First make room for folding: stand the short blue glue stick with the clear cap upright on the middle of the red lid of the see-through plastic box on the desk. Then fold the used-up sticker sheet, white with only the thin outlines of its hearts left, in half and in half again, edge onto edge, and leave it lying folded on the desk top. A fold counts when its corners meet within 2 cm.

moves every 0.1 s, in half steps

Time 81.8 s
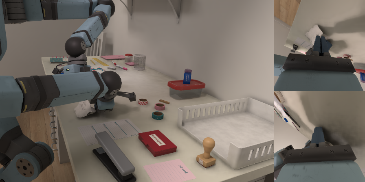C518 R472581449473572564527569433000e413539350 L455570447518593469556516581002e464488551

L485494490518500474500e524484434
L484496488518500474500e526480425
L484498488520500472500e525488420
L485500487520500472500e523492416
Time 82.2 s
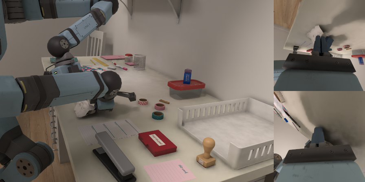C518 R472581449473572564527569433000e413539350 L451569444538591483557492582002e470485536

L484502488520500475500
L485502490520500475500
L485504490520500472500
L484506488520500472500
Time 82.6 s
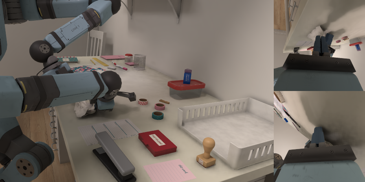C518 R472581449473572564527569433000e413539350 L447569442556583496553469579002e473484516

L484506488520500472500
L485506490517500475500
L490504493510500485500e497502442
hold
